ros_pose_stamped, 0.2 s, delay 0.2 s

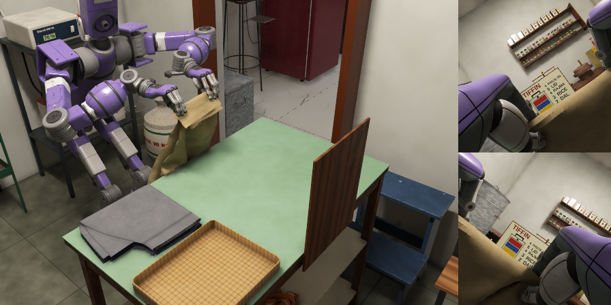R 622 -54 1052, 66 12 -74, 73 13 67, 6, tips 16 29 125, 21 51 126, 2 50 127, -13 48 122. L 624 91 1054, 66 -12 -74, -73 13 -67, 3, tips 14 -33 125, 21 -51 126, 2 -51 127, -12 -47 122. Base. Camera 1660 -990 1766, -56 63 -54, 76 65 -2
right_pose: {position: {x: 0.6223, y: -0.0544, z: 1.0525}, orientation: {x: 0.599, y: 0.716, z: 0.274, w: 0.231}}
right_gripper: {position: 0.0061}
right_thumb: {thumb_x: 0.0158, thumb_y: 0.0293, thumb_z: 0.1251}
right_index: {index_x: 0.0208, index_y: 0.0508, index_z: 0.1258}
right_middle: {middle_x: 0.0015, middle_y: 0.0501, middle_z: 0.1267}
right_ring: {ring_x: -0.0128, ring_y: 0.0484, ring_z: 0.1219}
left_pose: {position: {x: 0.6235, y: 0.0915, z: 1.0537}, orientation: {x: -0.599, y: 0.716, z: -0.274, w: 0.231}}
left_gripper: {position: 0.0034}
left_thumb: {thumb_x: 0.0143, thumb_y: -0.0325, thumb_z: 0.1249}
left_index: {index_x: 0.0214, index_y: -0.0512, index_z: 0.1259}
left_middle: {middle_x: 0.0023, middle_y: -0.0507, middle_z: 0.1275}
left_ring: {ring_x: -0.0124, ring_y: -0.0470, ring_z: 0.1220}
base: {forward: 0.0000, left: 0.0000, turn_left: 0.000}

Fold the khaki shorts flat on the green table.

right_pose: {position: {x: 0.6627, y: -0.0570, z: 1.0261}, orientation: {x: 0.600, y: 0.714, z: 0.275, w: 0.233}}
right_gripper: {position: 0.0001}
right_thumb: {thumb_x: 0.0197, thumb_y: 0.0705, thumb_z: 0.1062}
right_index: {index_x: 0.0187, index_y: 0.0273, index_z: 0.1136}
right_middle: {middle_x: 0.0056, middle_y: 0.0371, middle_z: 0.1197}
right_ring: {ring_x: -0.0124, ring_y: 0.0479, ring_z: 0.1212}
left_pose: {position: {x: 0.6633, y: 0.0938, z: 1.0269}, orientation: {x: -0.601, y: 0.714, z: -0.274, w: 0.232}}
left_gripper: {position: 0.0000}
left_thumb: {thumb_x: 0.0196, thumb_y: -0.0708, thumb_z: 0.1071}
left_index: {index_x: 0.0177, index_y: -0.0271, index_z: 0.1136}
left_middle: {middle_x: 0.0048, middle_y: -0.0362, middle_z: 0.1195}
left_ring: {ring_x: -0.0122, ring_y: -0.0465, ring_z: 0.1218}
base: {forward: 0.0001, left: -0.0002, turn_left: 0.000}
